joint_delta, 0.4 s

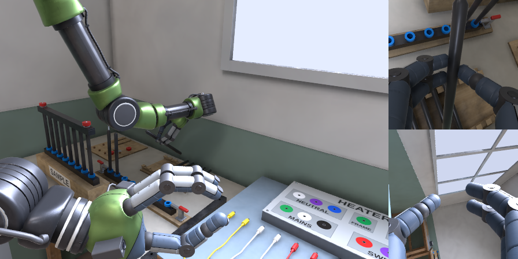R joints 0 -48 141 0 -28 1, 405 -221 422, 97 0 25, -25 0 97, 30, tips 0 -24 146, 12 23 147, -12 23 147. L joints 35 17 74 -63 -106 -126, 314 553 200, -65 -6 -76, -33 92 22, 8, tips 0 12 144, 12 -12 146, -12 -12 146. Torso joints 751. Base. Camera 357 -504 619, 8 94 -34, 100 -8 3

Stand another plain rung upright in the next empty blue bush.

R500500500501500499500t500500500i500500500m500500500 L474447487422526385492t500480490i500519491m500519491
